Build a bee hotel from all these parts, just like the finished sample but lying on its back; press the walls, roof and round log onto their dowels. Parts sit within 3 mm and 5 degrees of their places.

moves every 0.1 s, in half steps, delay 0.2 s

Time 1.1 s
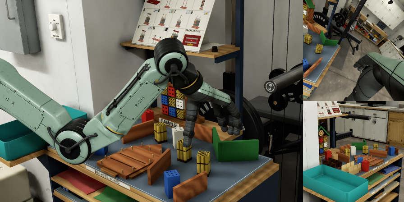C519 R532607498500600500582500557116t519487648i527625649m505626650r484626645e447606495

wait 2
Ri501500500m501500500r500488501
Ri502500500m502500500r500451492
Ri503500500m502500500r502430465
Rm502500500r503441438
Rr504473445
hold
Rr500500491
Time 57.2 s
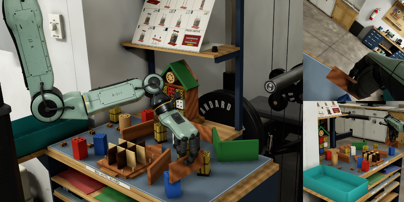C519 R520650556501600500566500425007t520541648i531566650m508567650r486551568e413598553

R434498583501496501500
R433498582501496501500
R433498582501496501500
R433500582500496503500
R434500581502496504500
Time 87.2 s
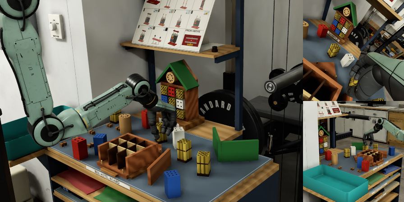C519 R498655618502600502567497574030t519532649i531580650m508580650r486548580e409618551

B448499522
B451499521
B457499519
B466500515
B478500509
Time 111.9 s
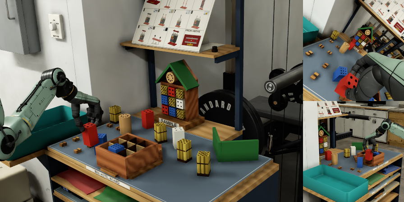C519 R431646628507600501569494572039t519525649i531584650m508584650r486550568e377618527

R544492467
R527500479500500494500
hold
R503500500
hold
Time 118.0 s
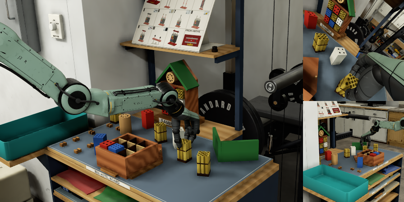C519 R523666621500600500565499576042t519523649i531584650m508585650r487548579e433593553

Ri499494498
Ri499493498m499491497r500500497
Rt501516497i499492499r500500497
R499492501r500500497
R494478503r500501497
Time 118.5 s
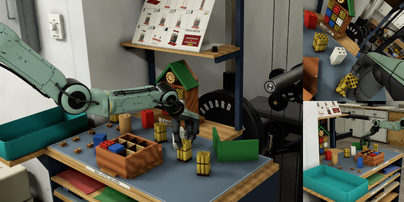C519 R523666621500600500565499576039t520526648i531584650m508584650r487548575e433593553

R482462505r500501497
R462452509500500497500
R448448512500502497500r500501497
R437446515500502497500
R426446519500502494500
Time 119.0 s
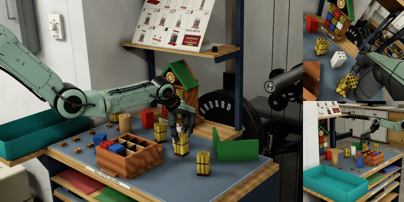C519 R518659623502600501565499576039t520526649i530584650m508584650r487549570e428598552

R415450522500502494500t500516497r500502499
R401452525500502494500
R392460529500504494500
R385472530500504494500
R385482530500502494500
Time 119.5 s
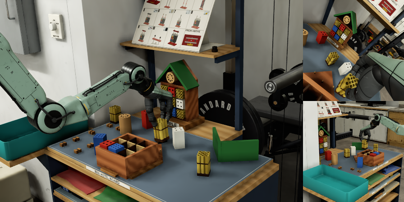C519 R494643629509600501567493574039t519526649i530584650m508584650r486552568e406609549

R394490527500502494500
R413496523498504496500
R441504517499502499500
R466508510500500500500
R487506505500500500500
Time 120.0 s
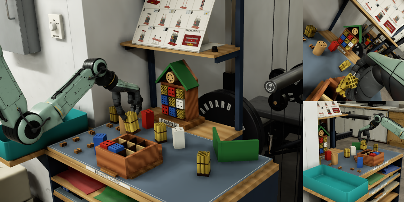C519 R468639635514599501569489572039t519526649i530584650m508584650r486552568e393614545

hold
hold
R501520499501498501500
R501536499503498503500
R494528500
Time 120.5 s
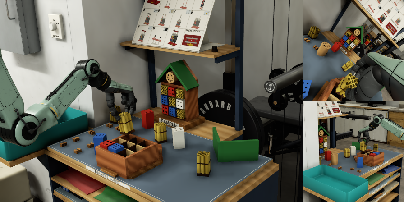C519 R464640637515599501569489572039t519526649i530584650m508584650r486552568e391614545

R489510500
R494506500500500503500
R506512500500500508500
R520520499501500517500
R527526500500500524500
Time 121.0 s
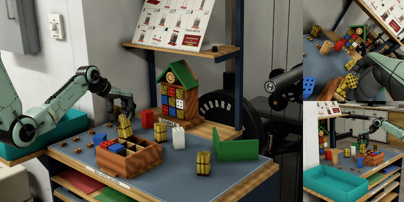C519 R462646637513599502568490572039t519526649i530584650m508584650r486552568e390615543

R518542501501500517500
R506554500
R497550497
R499536499
R500520500
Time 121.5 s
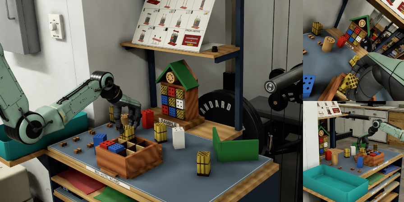C519 R466656637499600502569499572039t519526649i530584650m508584650r486552568e395613545

R500508500
hold
hold
R500498500t500508499i500496499m500496499
R500496500t500499500i500499500m500499500
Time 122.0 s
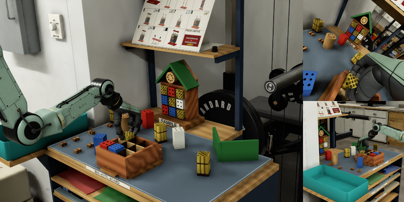C519 R466662637499600502569499572039t519525649i530584650m508584650r486552568e394614544

Ri500501500m500501500
R500496500
R500496500t500501500i500502500m500501500
R499494501t500499500m500501500
R492482503500496500500t500496500i500505500m500505500r500500501
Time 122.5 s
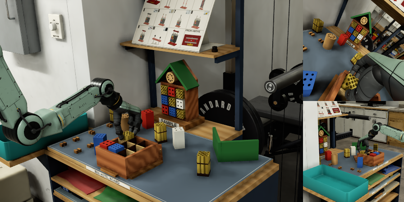C519 R466661637499600502569499572043t519523649i531585650m508585650r486552568e394614544

R478472507500488500500t501492500i500509500m500509500r500498505
R439478520497468500500i500509500m500510500r500499506
R402492532497450500500t500496500r500499506
R391506536499446499500t500499500r500499506
R397514533499448499500r500498505
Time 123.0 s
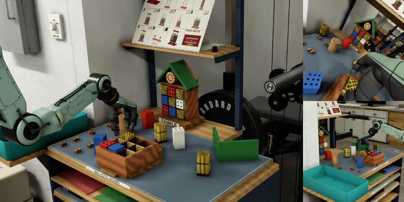C519 R459656639499600502559499580058t519517649i531594650m508594650r487551572e393614544

R426518524500462500500r500498504
R458518513500478503500
R482512505500488503500
hold
hold
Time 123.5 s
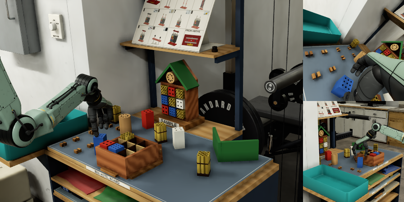C519 R436660646501600500524500597062t519516649i531596650m508597650r487548579e389615543

hold
R500516500t500504500i500496500m500496500
R501532501499502499500t500505500i500495500m500494500
R501530501t500505500i500495500
R500518500500500500500t500504500i500494500m500494500
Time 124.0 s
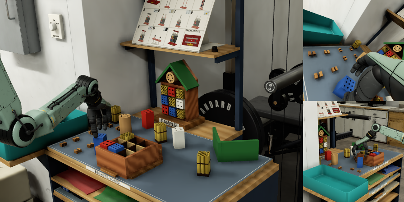C519 R436661647500600500522500598060t519516649i531595650m508596650r487548579e389615543

R500508500t500504500i500494500m500494500
Rt500504500i500494500m500494500
R500500500t500504500i500494500m500494500
Rt500505500i500494500m500494500
Rt500503499i500498499m500498499
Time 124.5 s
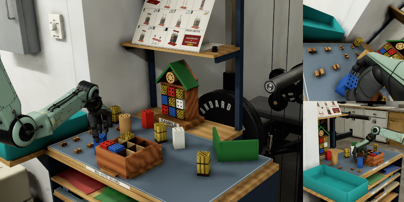C519 R436666647500600500522500598044t520523649i531586650m508586650r487548579e389615543

Rt501510498i499497499m500497498r500500498
Rt501516497i499494498m500494497r500500496
Rt501516497i499492498
Rt501516497i499491498m500492498r500500496
Rr500500497
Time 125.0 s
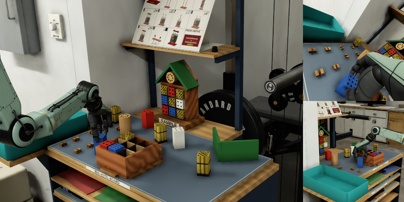C519 R436666647500600500522500598040t520525649i530583650m508584650r487548576e389615543

R500496500r500500497
R501486499500498500500r500501497
R504470496501494499500
R511444488501484499500r500501497
R519424479503472497500
